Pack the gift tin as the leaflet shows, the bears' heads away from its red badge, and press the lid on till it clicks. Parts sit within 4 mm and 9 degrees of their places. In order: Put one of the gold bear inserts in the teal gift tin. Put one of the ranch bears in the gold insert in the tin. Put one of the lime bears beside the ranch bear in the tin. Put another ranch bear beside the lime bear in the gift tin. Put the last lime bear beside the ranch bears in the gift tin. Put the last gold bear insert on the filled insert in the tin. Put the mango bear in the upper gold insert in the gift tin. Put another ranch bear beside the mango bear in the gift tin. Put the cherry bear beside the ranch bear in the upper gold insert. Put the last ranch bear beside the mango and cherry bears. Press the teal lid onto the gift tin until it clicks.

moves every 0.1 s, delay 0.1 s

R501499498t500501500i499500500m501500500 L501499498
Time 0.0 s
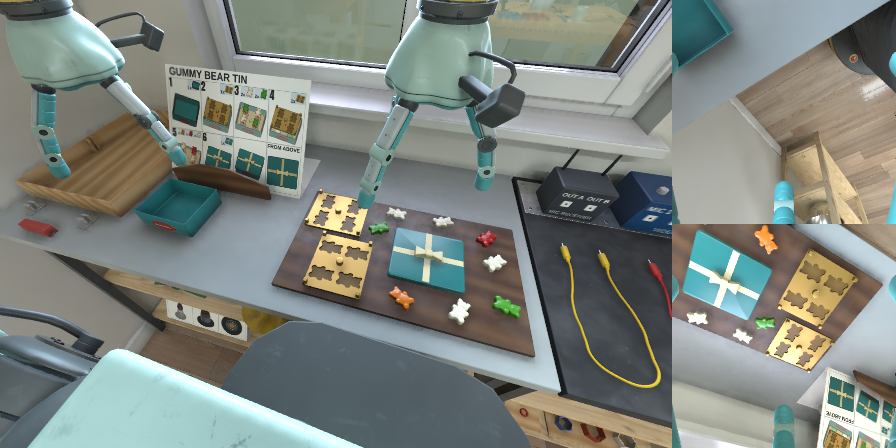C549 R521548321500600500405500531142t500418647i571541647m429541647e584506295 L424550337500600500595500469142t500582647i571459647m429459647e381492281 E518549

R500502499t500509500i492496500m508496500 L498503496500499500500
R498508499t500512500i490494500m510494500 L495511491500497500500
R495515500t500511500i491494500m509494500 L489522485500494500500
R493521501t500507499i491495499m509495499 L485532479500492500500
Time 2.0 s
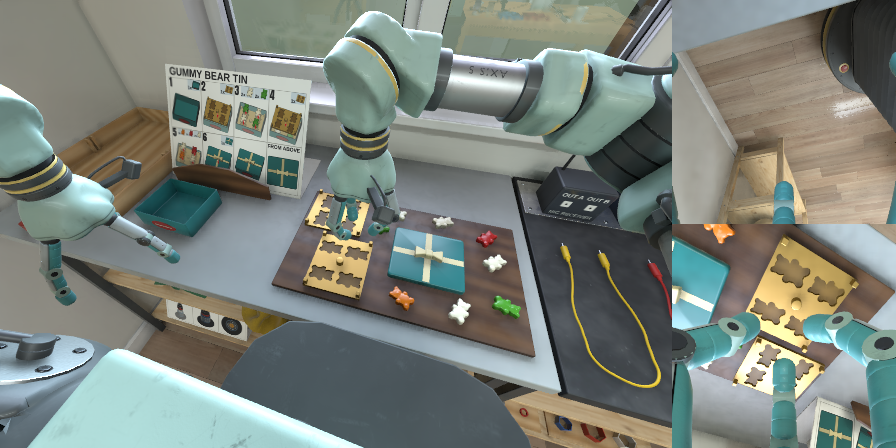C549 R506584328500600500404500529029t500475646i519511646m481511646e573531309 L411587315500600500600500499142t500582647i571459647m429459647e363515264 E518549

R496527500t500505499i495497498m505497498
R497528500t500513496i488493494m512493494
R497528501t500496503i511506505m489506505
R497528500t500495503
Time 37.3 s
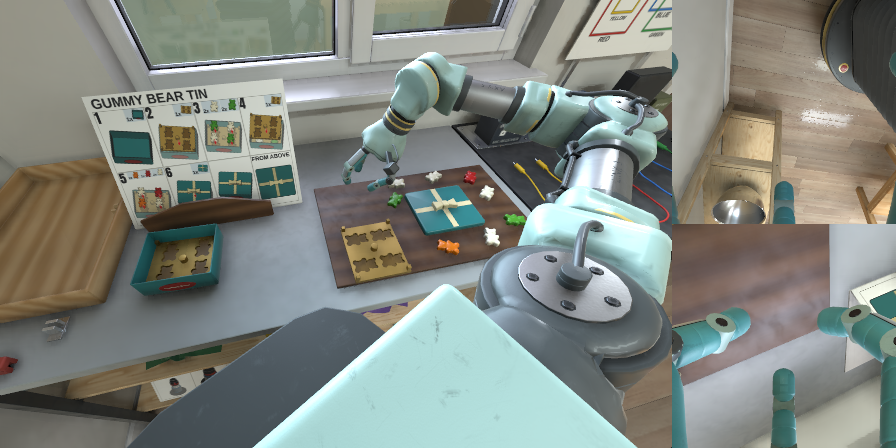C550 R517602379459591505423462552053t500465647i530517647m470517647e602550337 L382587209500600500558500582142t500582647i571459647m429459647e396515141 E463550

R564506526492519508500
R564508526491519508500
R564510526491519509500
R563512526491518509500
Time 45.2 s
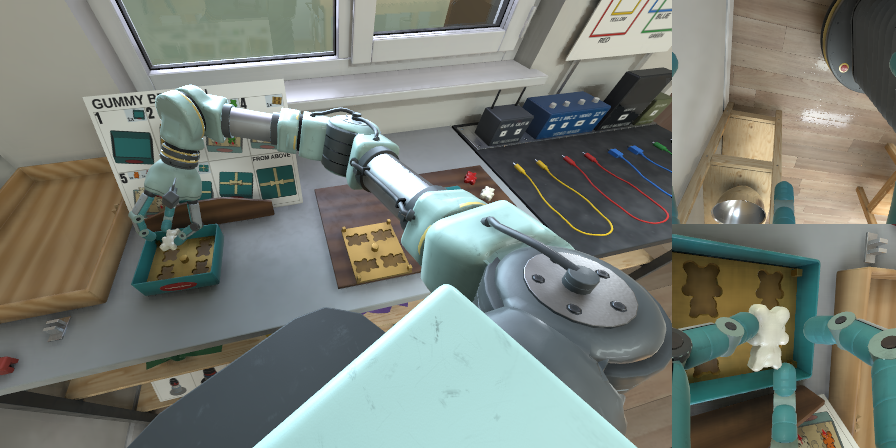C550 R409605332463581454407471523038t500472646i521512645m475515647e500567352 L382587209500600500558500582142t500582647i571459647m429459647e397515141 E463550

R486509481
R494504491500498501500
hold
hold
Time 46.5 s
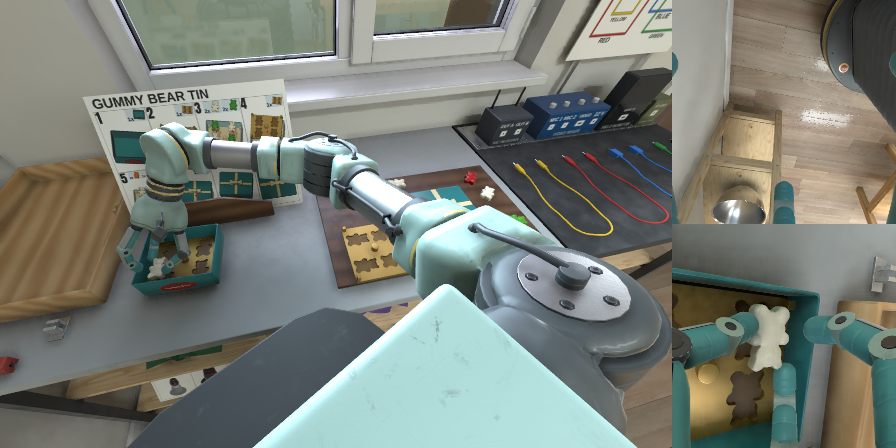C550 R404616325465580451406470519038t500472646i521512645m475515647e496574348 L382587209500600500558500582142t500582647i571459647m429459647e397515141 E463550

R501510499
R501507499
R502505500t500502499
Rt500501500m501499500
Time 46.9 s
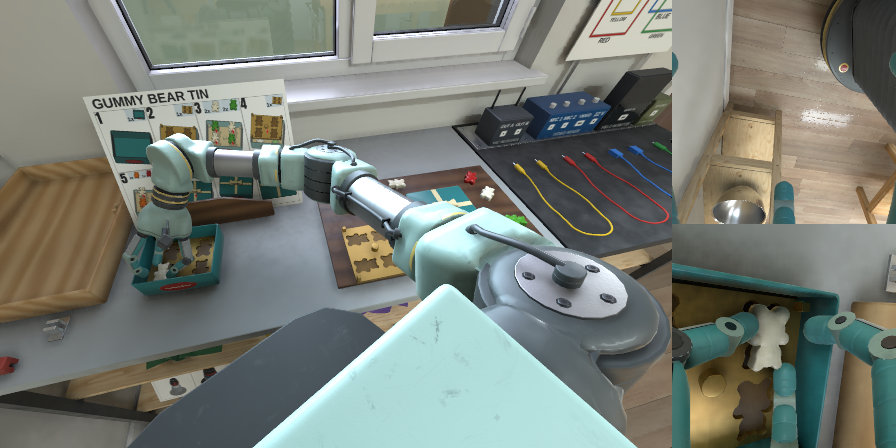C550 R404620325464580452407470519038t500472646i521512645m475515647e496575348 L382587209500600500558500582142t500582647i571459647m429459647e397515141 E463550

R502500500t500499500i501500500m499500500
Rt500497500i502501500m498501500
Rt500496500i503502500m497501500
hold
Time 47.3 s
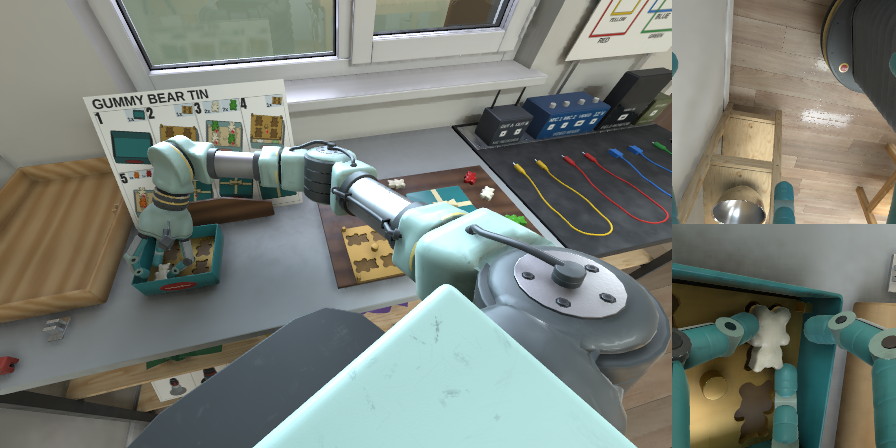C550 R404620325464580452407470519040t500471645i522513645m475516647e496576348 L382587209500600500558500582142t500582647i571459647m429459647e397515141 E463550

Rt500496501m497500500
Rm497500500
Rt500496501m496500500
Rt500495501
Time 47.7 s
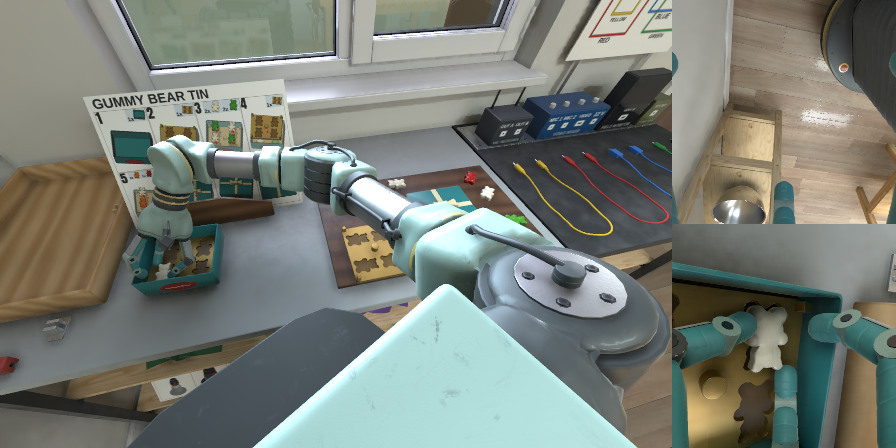C550 R404620325464580452407470519043t500470645i524514645m474517646e496575348 L382587209500600500558500582142t500582647i571459647m429459647e397515141 E463550

hold
Rt500495502m497500501
R502500500m497500501
Rt500495502
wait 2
R503501499500501500500t500495501
R503502498500502500500t500501501i500500502m502498500
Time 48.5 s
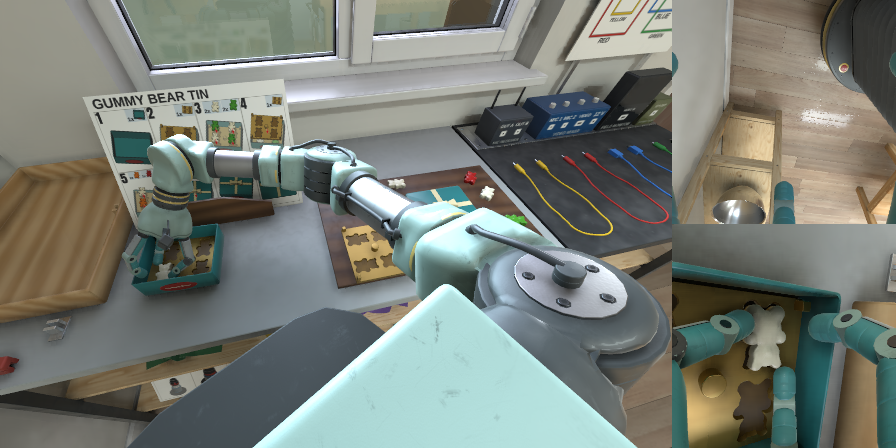C550 R404620325464580452407470519045t500468646i524514645m472517647e496575348 L382587209500600500558500582142t500582647i571459647m429459647e397515141 E463550

Rt500504501i500499502m504497500
R503503499500502500500i499499502m504497500
R502503499500501500500t500504500i497498500m504497500
R501502500t500501500i499499500m501499500
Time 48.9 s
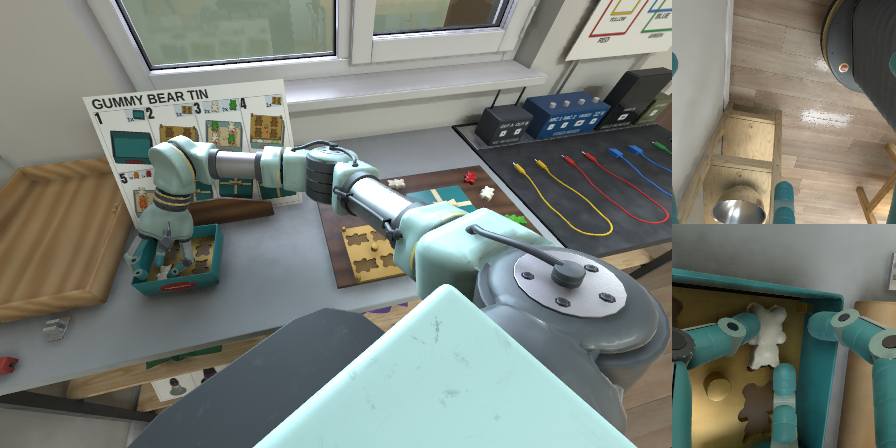C550 R405620325464580452407470521039t500474646i524514647m476515647e496576348 L382587209500600500558500582142t500582647i571459647m429459647e397515141 E463550

Rt500503499i495497498m505496498
Rt500503499
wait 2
Rt500501500i502501501m501498500
R501500499t500496500i506504501m497500500
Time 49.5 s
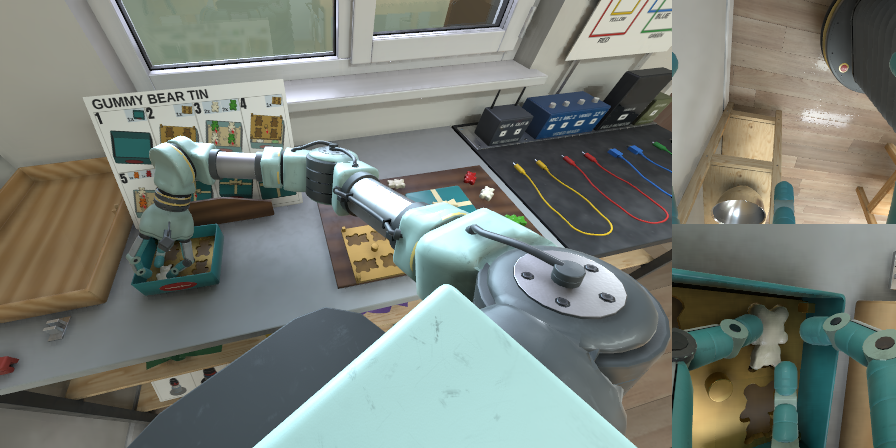C550 R405621325464580452407470521032t500475646i519510645m478514646e496576348 L382587209500600500558500582142t500582647i571459647m429459647e397515141 E463550

Rt500493501i509505502m494502501
Rt500492501i508505501m494502500
Rt500492501m494502500
R502500500t500492502m494502501
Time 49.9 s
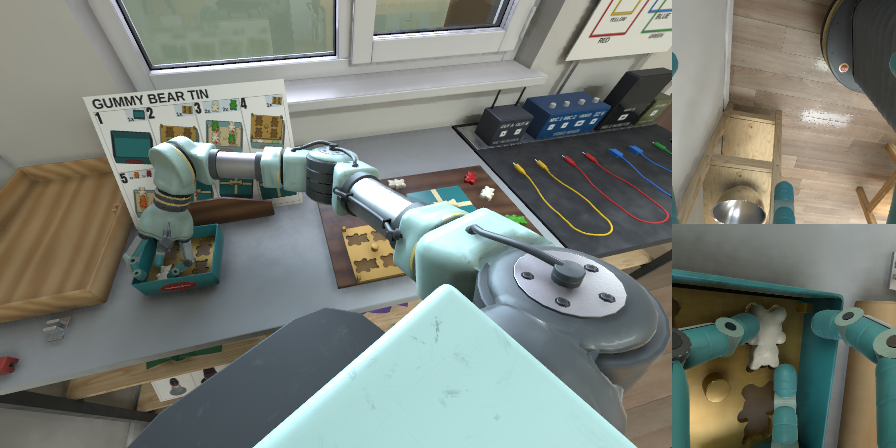C550 R405621325464580452407470521044t500471645i528516647m474516646e497576348 L382587209500600500558500582142t500582647i571459647m429459647e397515141 E463550

Rt500492502m495501501
Rt500492502m495501501
Rt500492502
Rm496500501
Rt500493502
Rt500493502
hold
Rt500493502
R502500500
R502497500m498500501
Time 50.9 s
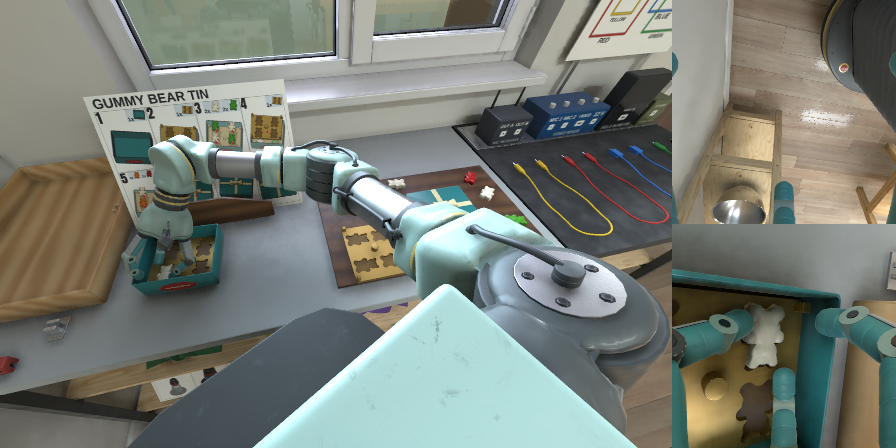C550 R404620325463580452407470521050t500468646i528517647m471517646e496576348 L382587209500600500558500582142t500582647i571459647m429459647e397515141 E463550

R502491499
R502485499m499499501
R502477499t500499500m502499500
R502470500t500504499
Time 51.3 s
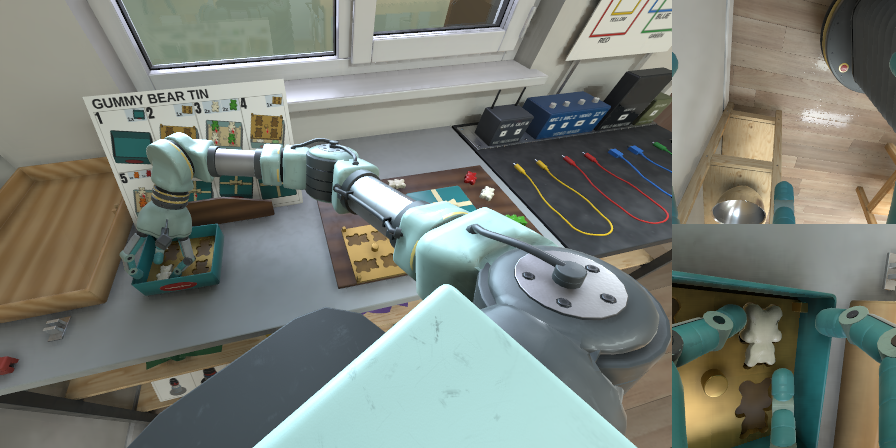C550 R405617325464580452407470521055t500462648i528517647m469516648e497574349 L382587209500600500558500582142t500582647i571459647m429459647e397515141 E463550

R507470502501498500500t500509499i497498500m505498499
R517474507502496500500t500508499
R532482514503492499500t500505498i495497499m506497498
R546487520504489500500t500502500i499499500m502500500
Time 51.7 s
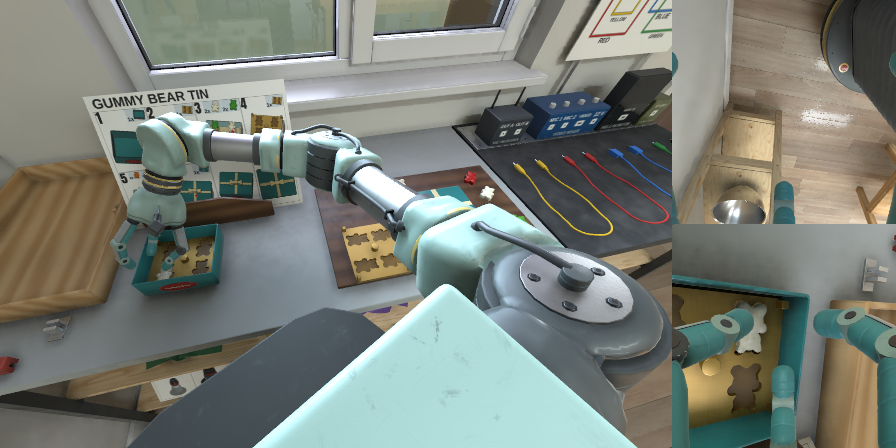C550 R406609326465581453407470519045t500469647i527515647m473515647e498569351 L382587209500600500558500582142t500582647i571459647m429459647e397515141 E463550

R557492524504486499500
R562494526504485499500
R563496526504484499500
R562497526504484499500
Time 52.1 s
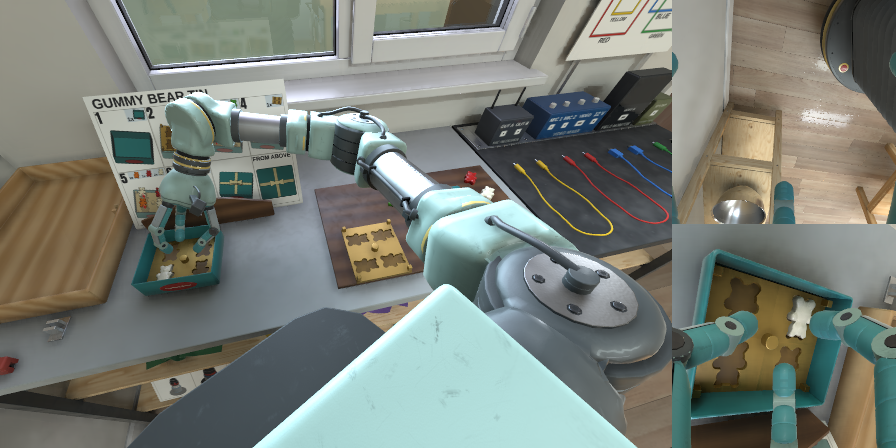C550 R426606335473583452405470502042t500471647i525514647m475515647e514564358 L382587209500600500558500582142t500582647i571459647m429459647e397515141 E463550

R562498526504484499500
R562498527504484499500
R562498527503484499500
R562498527503484499500
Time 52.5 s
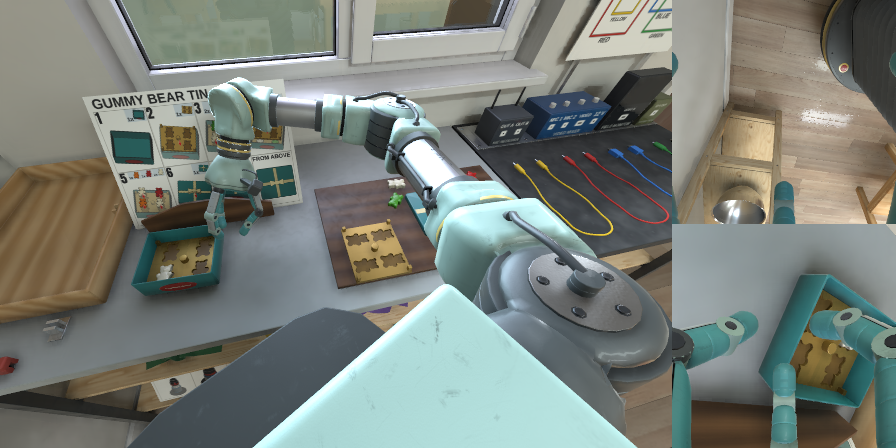C550 R447606344482586452406471483042t500471647i525514647m475515647e529559362 L382587209500600500558500582142t500582647i571459647m429459647e397515141 E463550

R562499526503484498500
R562498526503484499500
R562498526502484499500
R562498527502484499500
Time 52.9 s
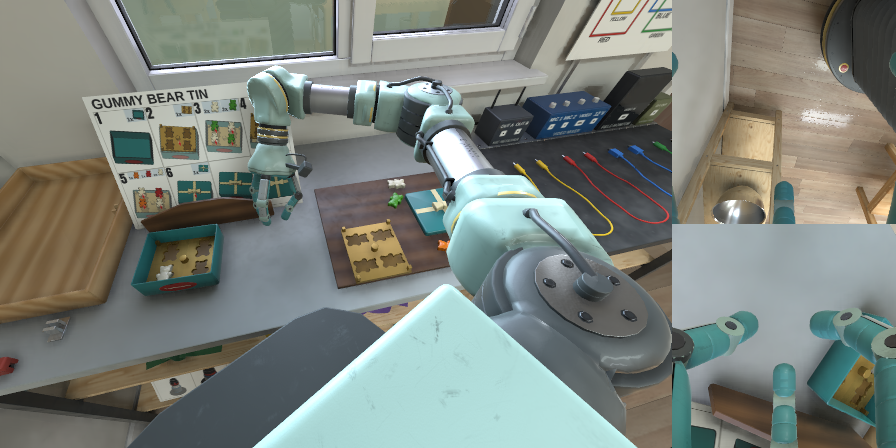C550 R468605353492588453411473465042t500471647i525514647m475515647e542554362 L382587209500600500558500582142t500582647i571459647m429459647e397515141 E463550

R562499527501484498500
R562501526501484498500
R562502526501484498500
R562503526501484499500
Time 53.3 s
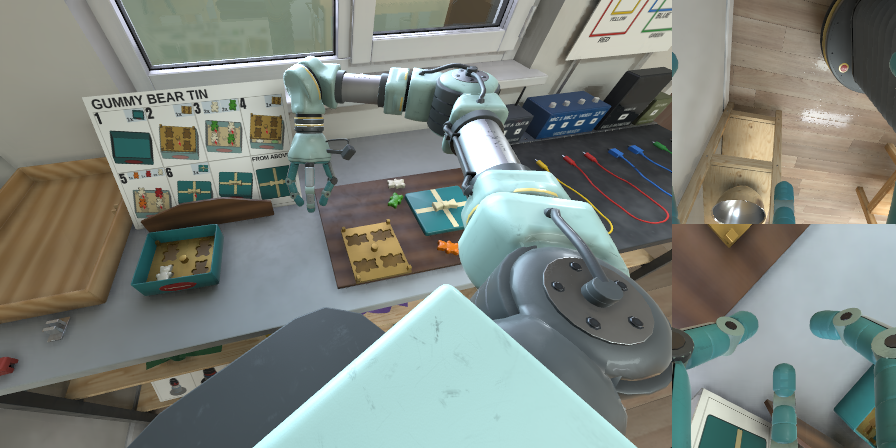C550 R489606362502588453418475448042t500471647i525514647m475515647e553549361 L382587209500600500558500582142t500582647i571459647m429459647e396515141 E463550

R562504526500484499500
R562505526500484499500
R561506526499484498500
R561508526499484498500
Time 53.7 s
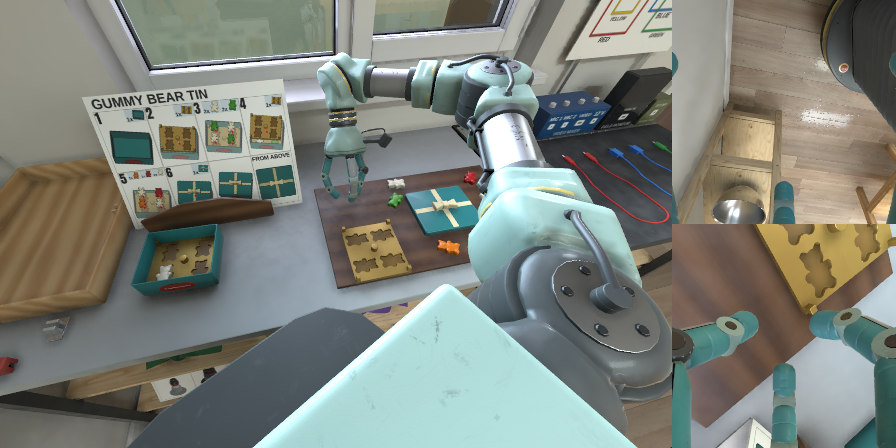C550 R510608372512588455429475434042t500471647i525514647m475515647e562545359 L382587209500600500558500582142t500582647i571459647m429459647e396515141 E463550

R560509525499484498500
R559509525499484498500
R554508522499485498500
R545506519499488499500
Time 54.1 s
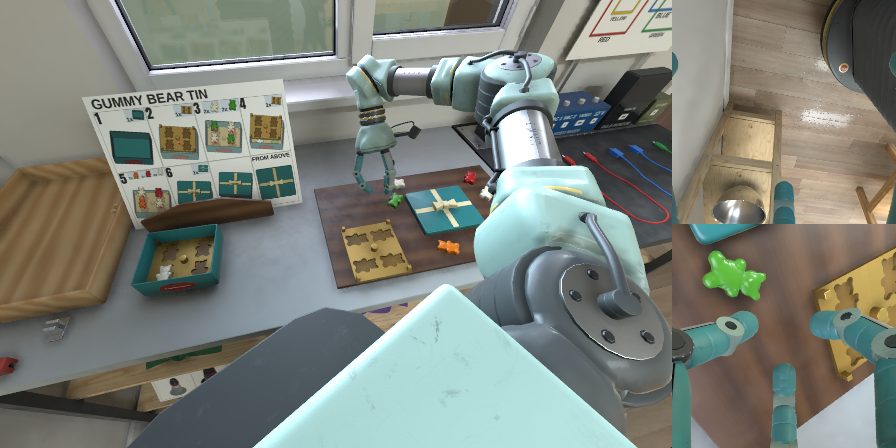C550 R530611381522587456442476423042t500471647i525514647m475515647e567543358 L382587209500600500558500582142t500582647i571459647m429459647e396515141 E463550

R532504512499492499500
R517501506
hold
hold
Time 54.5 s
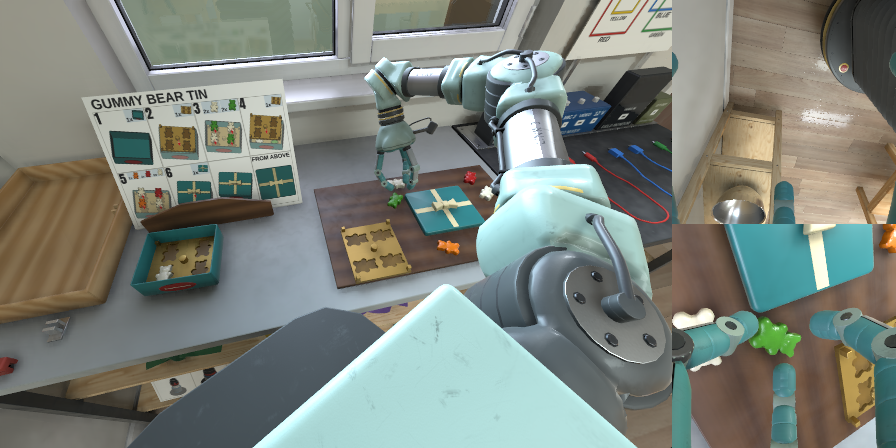C550 R540613385526587457449475418042t500471647i525514647m475515647e568543357 L382587209500600500558500582142t500582647i571459647m429459647e396515141 E463550

R500499499500499500500
hold
hold
R497502496501499500500
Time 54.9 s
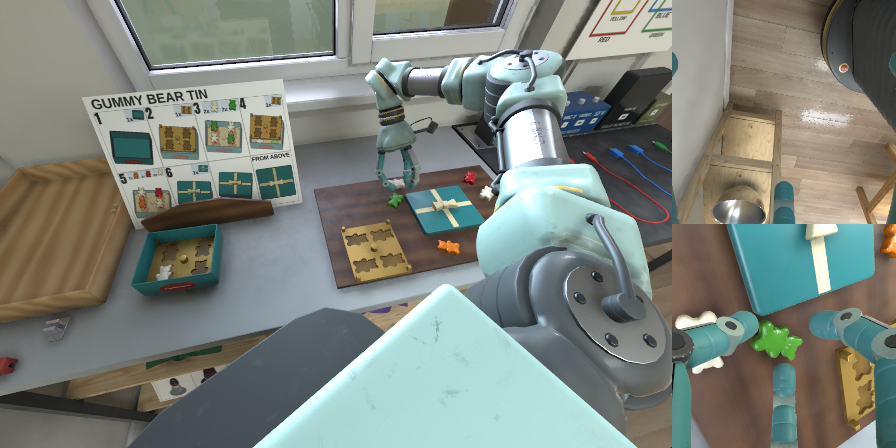C550 R541613385526586457449475418042t500471647i525514647m475515647e568543357 L382587209500600500558500582142t500582647i571459647m429459647e396515141 E463550

R494506493
R492511491500497500500
R492515491500497500500
R494516493500497500500
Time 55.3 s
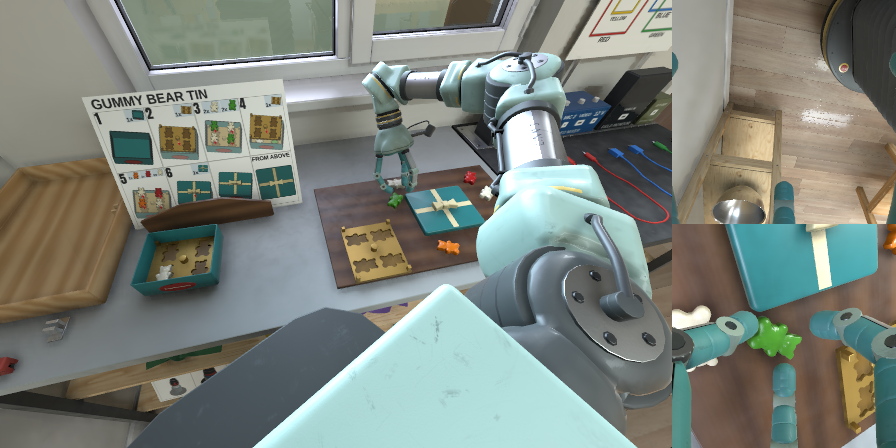C550 R539615384527587458450475417042t500471647i525514647m475515647e568544357 L382587209500600500558500582142t500582647i571459647m429459647e396515141 E463550

R497515496
R499511498
R501508499
R501505499
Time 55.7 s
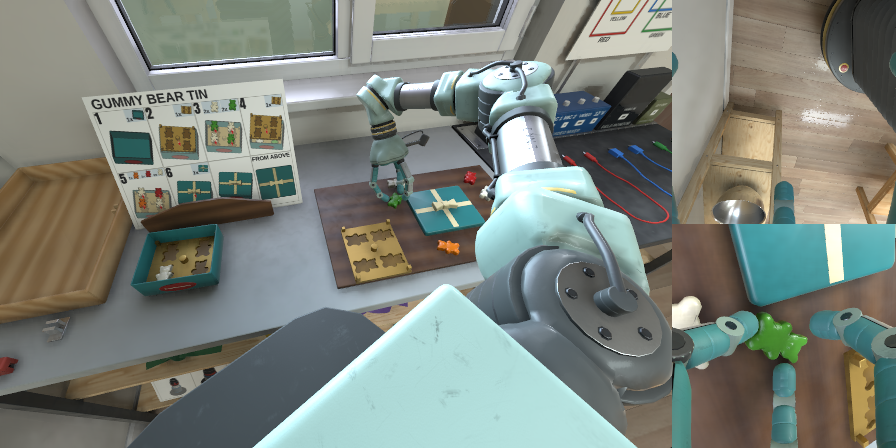C550 R537620382528587459453475415042t500471647i525514647m475515647e567547358 L382587209500600500558500582142t500582647i571459647m429459647e396515141 E463550

R501503499t500505500i496498500m504497500
R501503499t500505500i491495500m505497500
Rt500505500i495498500
Rt500505500i495498500m504497500
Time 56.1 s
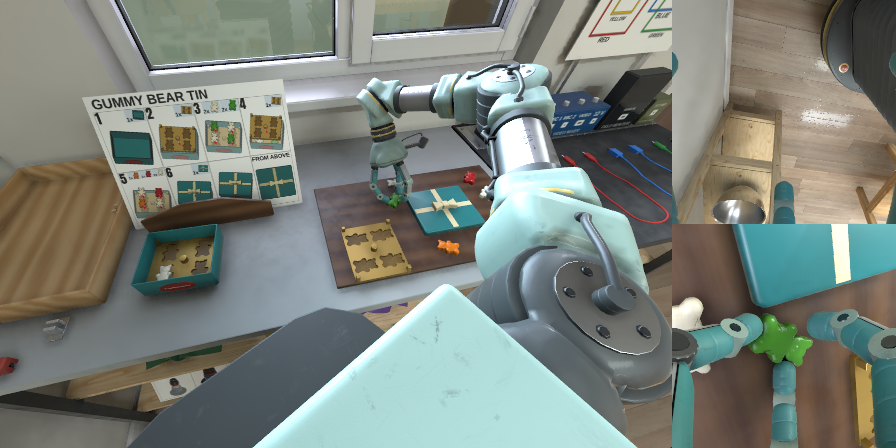C550 R537621383528587459452476415032t500476646i520511647m479513647e567548358 L382587209500600500558500582142t500582647i571459647m429459647e396515141 E463550

R501502498t500501500i498499499m502498499
Rt500503499i496497498m504496498
hold
Rt500504499i496498499m505495498
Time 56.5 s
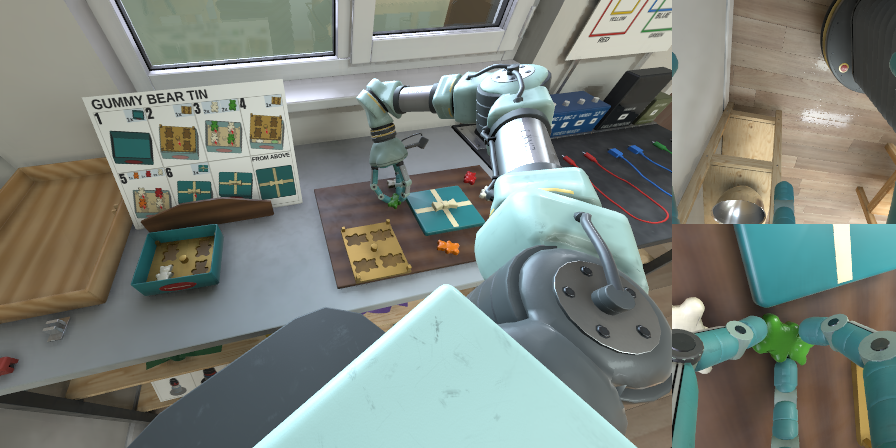C550 R537622383528587459452476415027t500478646i516509645m480513647e567548358 L382587209500600500558500582142t500582647i571459647m429459647e396515141 E463550

hold
hold
hold
hold
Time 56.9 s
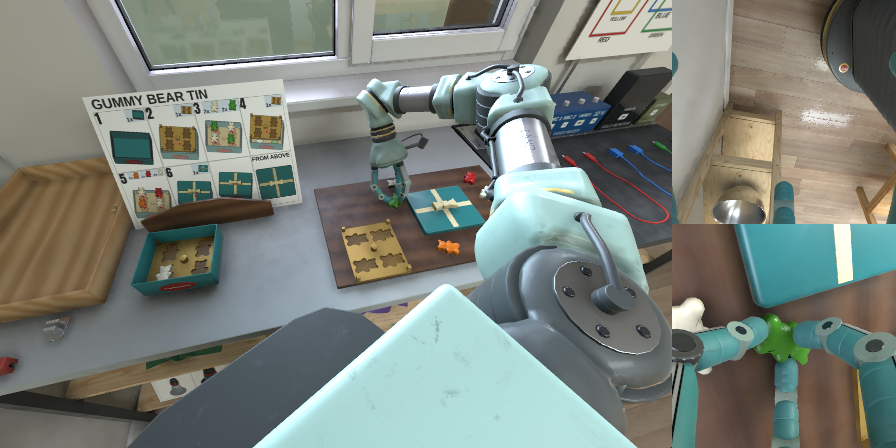C550 R537622383529587459452476415024t500479646i513508645m481513647e567548358 L382587209500600500558500582142t500582647i571459647m429459647e396515141 E463550

R501499498
R501496498
R501492498m504494498
R501488499t500503499i501500500m503494498
R500483499
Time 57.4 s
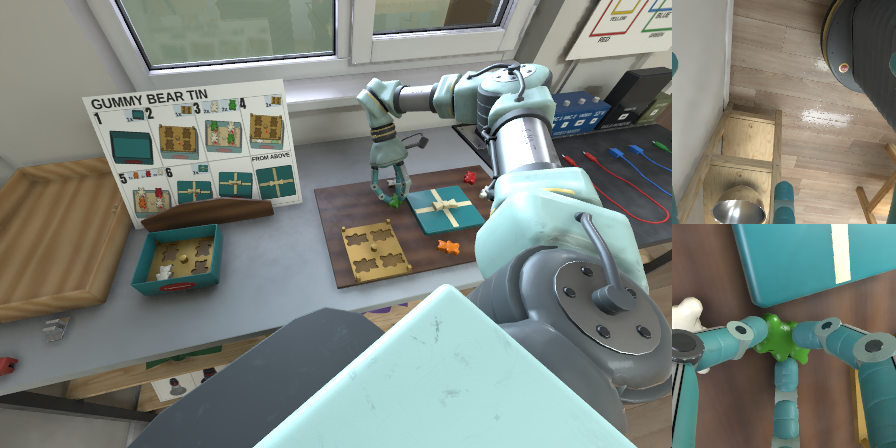C550 R537621382528587459453476415024t500478647i513508645m481513646e567547358 L382587209500600500558500582142t500582647i571459647m429459647e396515141 E463550

R500480499500499501500
R499474498499493505500
R497470495498486510500
R489465487497477516500
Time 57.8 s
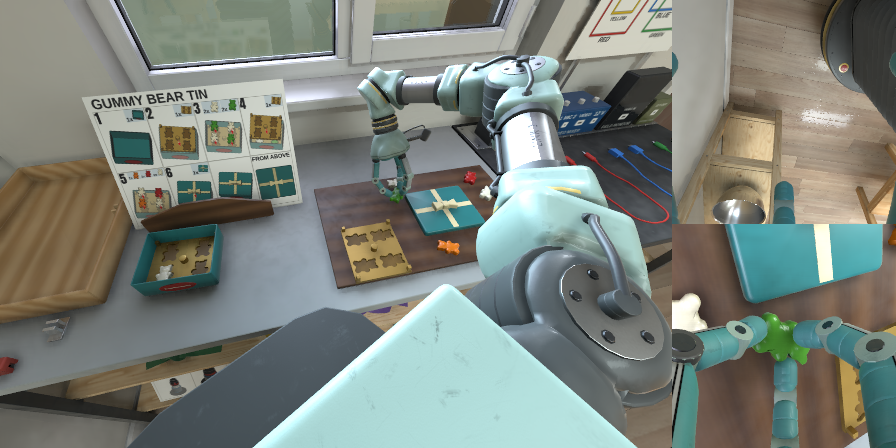C550 R537614382527587460457474414024t500478647i514508645m481512646e570543357 L382587209500600500558500582142t500582647i571459647m429459647e396515141 E463550

R480463478497471520500
R472469470497466522500
R466477465498465522500
R462486463499464522500
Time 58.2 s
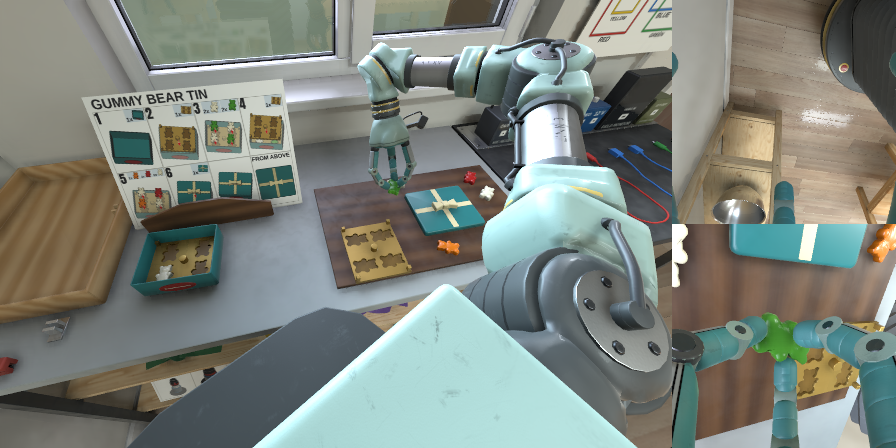C550 R530603375520592465495465406024t500478647i514508645m481512646e575539354 L382587209500600500558500582142t500582647i571459647m429459647e396515141 E463550

R458490463499464522500
R456494466500463521500
R455495468501463520500
R453496470503463519500t500504498i499500499m503494498
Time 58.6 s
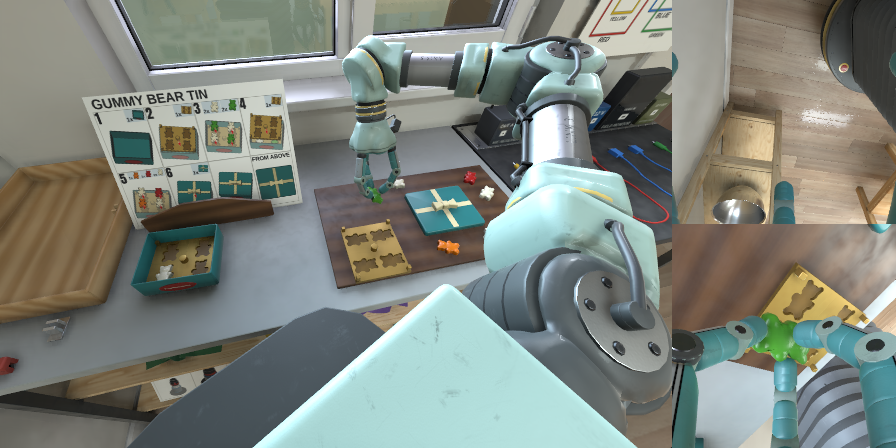C550 R515600363510595471543470415024t500478647i514508645m481512646e574539355 L382587209500600500558500582142t500582647i571459647m429459647e396515141 E463550

R452496472504463519500
R450497475504463519500i499500500
R450498477505462518500e472497509
R449499479506462517500
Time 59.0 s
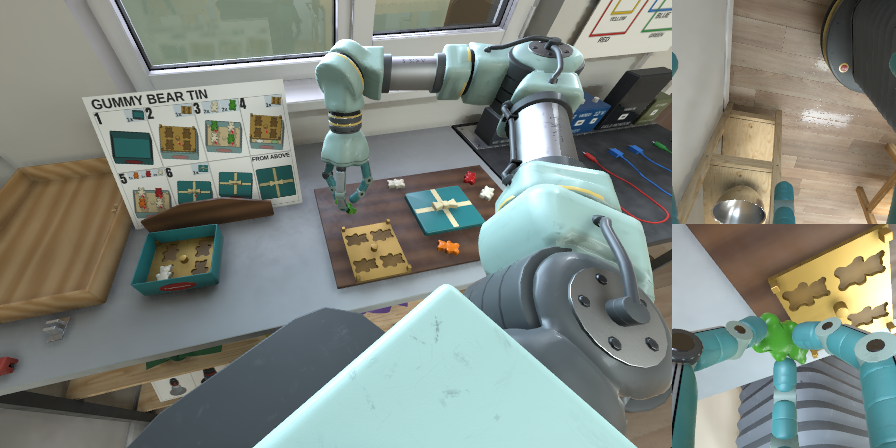C550 R498599355501598478580486442024t500478646i513508644m481512646e566539358 L382587209500600500558500582142t500582647i571459647m429459647e396515141 E463550

R449499480508462516500
R448498480509462516500
R448498480510462515500
R448499481511462515500
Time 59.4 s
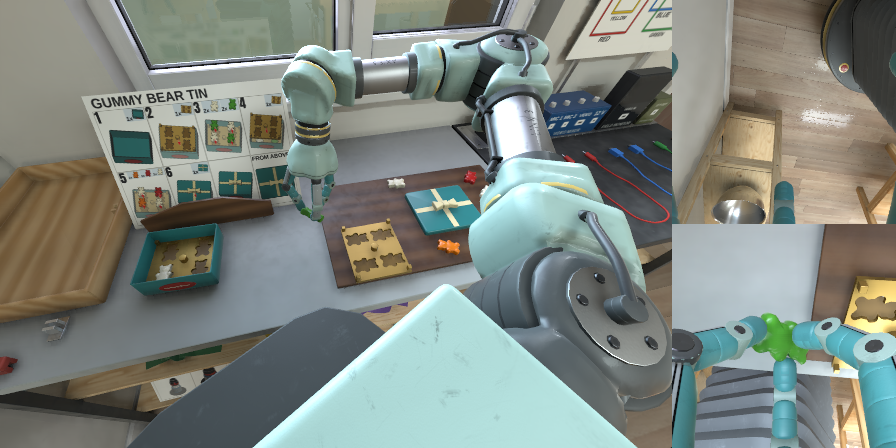C550 R483599349492598484597504478024t500478646i513508645m481512646e557538360 L382587209500600500558500582142t500582647i571459647m429459647e396515141 E463550

R449499482512462514500
R448500483513462513500
R448501484514462512500
R447502486515463511500
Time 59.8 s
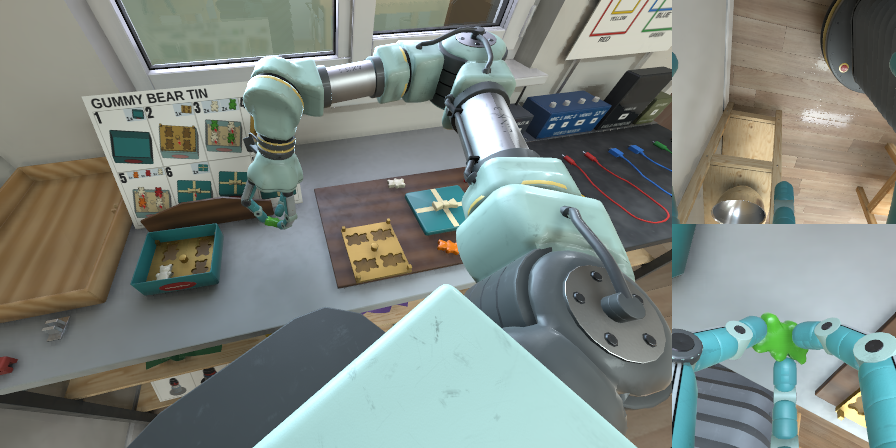C550 R462599342481598493593521530024t500478646i513508645m481512646e540537362 L382587209500600500558500582142t500582647i571459647m429459647e397515141 E463550

R448504487516463510500
R447505489517463509500
R447506491518463508500t500504499i501500500m502495498
R447507494519463508500
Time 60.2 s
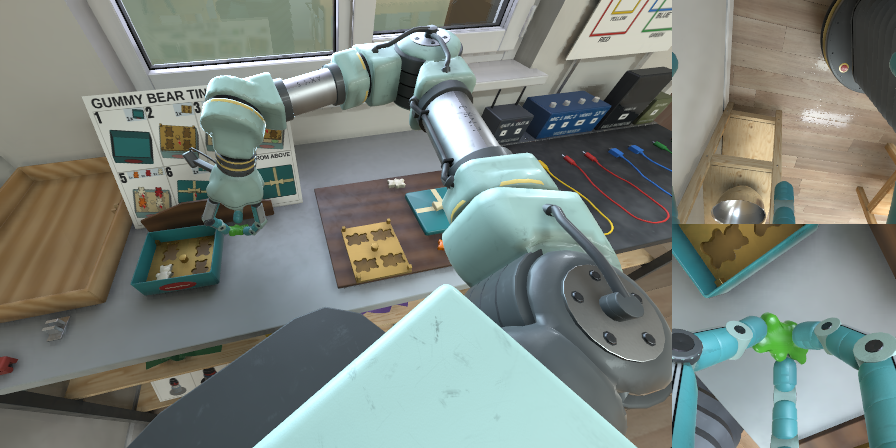C550 R446601339473596499572521566024t500478646i513508645m481512646e528537361 L382587209500600500558500582142t500582647i571459647m429459647e397515141 E463550

R448509495519463507500
R448510497520464507500
R448511498521464506500
R448511499522465505500
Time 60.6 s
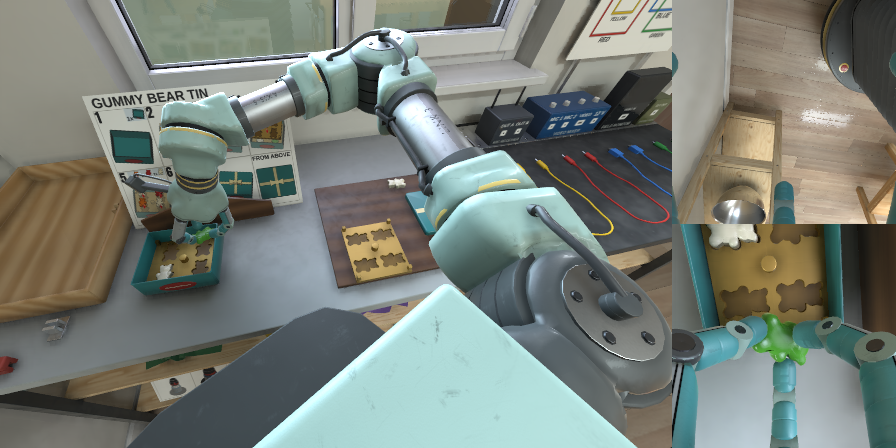C550 R425604337462592507530505595025t500478647i514508645m480512646e510537357 L382587209500600500558500582142t500582647i571459647m429459647e397515141 E463550

R451511500522467504500
R458509500520472503500
R468506500516479503500
R481503500510487502500
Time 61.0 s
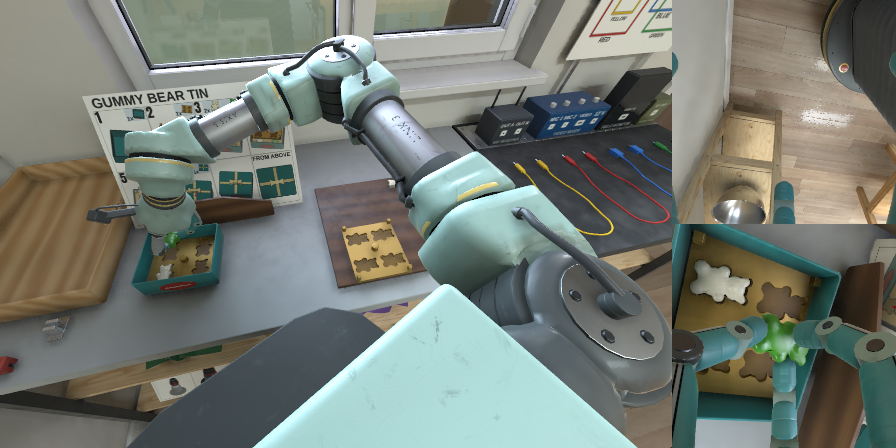C550 R409608337456589513497484599025t500478647i514508645m480512646e500538354 L382587209500600500558500582142t500582647i571459647m429459647e397515141 E463550

hold
R499499500
hold
hold
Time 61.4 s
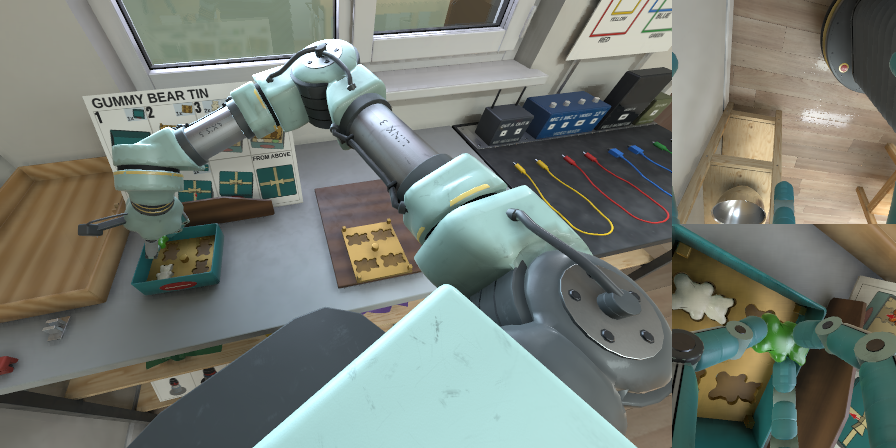C550 R404609338453587515486475596025t500478647i514508645m480512646e496539352 L382587209500600500558500582142t500582647i571459647m429459647e397515141 E463550

hold
R501504501500498500500
R501510503500496501500
R501517503500496500500
R501520502
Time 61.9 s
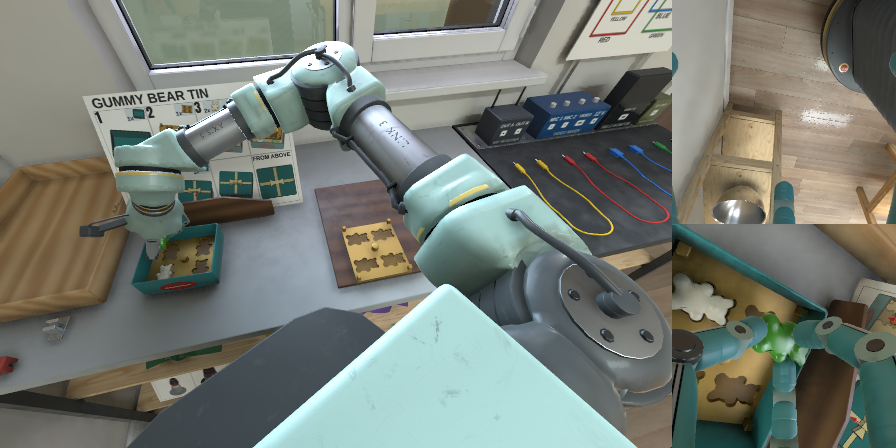C550 R404611338452587514483475595025t500478647i514508645m480512646e497541352 L382587209500600500558500582142t500582647i571459647m429459647e397515141 E463550

R501520500
R501518500
R502515499
R502510500
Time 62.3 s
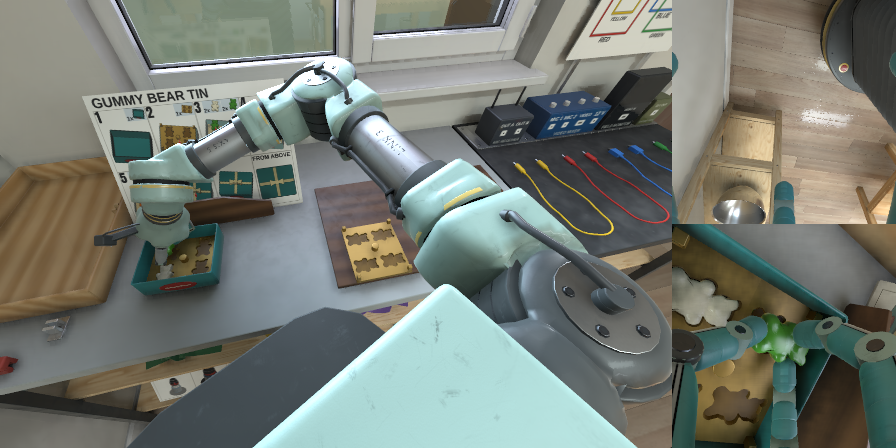C550 R404618338452587514482475595025t500478647i514508645m480512646e496545352 L382587209500600500558500582142t500582647i571459647m429459647e397515141 E463550

R502507500
R501504500t500503499m502497499
Rt500501500m501499500
Rt500499500i501500500m499500500
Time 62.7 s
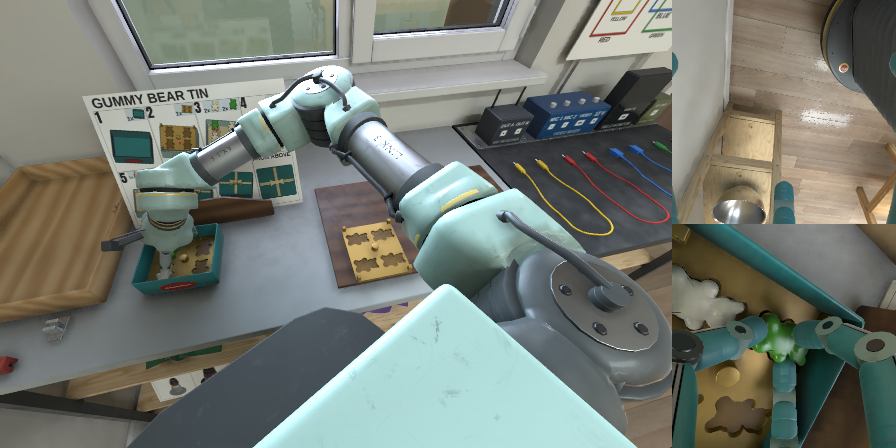C550 R404621338452587513482475595025t500478646i514508645m480512646e495547352 L382587209500600500558500582142t500582647i571459647m429459647e397515141 E463550

Rt500497500i502501500m498500500
Rt500495500i503502500m497501499
Ri504502500m496501500
Rt500495501
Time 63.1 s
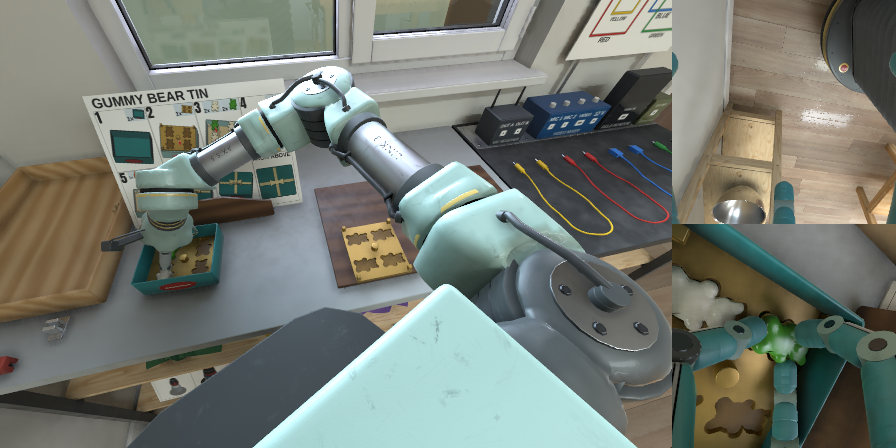C550 R404621338452587514482475595028t500477645i516509645m479514646e495547352 L382587209500600500558500582142t500582647i571459647m429459647e397515141 E463550

hold
Rt500495502m496501501
Rt500494502
Rm496501501
Rt500494502
Rt500494502
Rt500494502
